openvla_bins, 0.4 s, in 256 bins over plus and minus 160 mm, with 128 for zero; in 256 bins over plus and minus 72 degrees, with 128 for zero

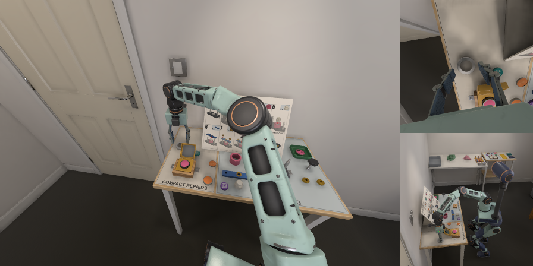R -108 37 735, 0 77 64, 100 2 -3, 69. Base. Camera 551, 0 -77 -64

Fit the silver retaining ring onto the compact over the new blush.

128 129 129 128 128 128 127 128 128 128
